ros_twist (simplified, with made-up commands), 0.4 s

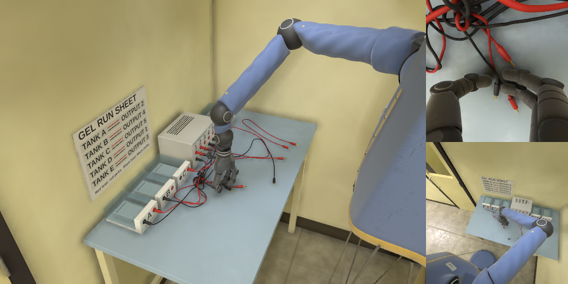R 698 -171 5, -1 1 -100, -11 -99 -1, 16, tips 0 -20 159, 15 19 160, -15 19 160. Base. Camera 136 843 1016, 43 -71 -55, -86 -51 -2

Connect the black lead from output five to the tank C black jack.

twist: {linear: {x: 0.000, y: 0.000, z: 0.000}, angular: {x: 0.00, y: 0.00, z: 0.00}}
gripper: {position: 0.002}
thumb: {thumb_x: 0.000, thumb_y: 0.020, thumb_z: 0.001}
index: {index_x: 0.000, index_y: -0.021, index_z: 0.000}
middle: {middle_x: 0.000, middle_y: -0.021, middle_z: 0.001}
cmd_vel: {linear: {x: 0.000, y: 0.000}, angular: {z: 0.000}}
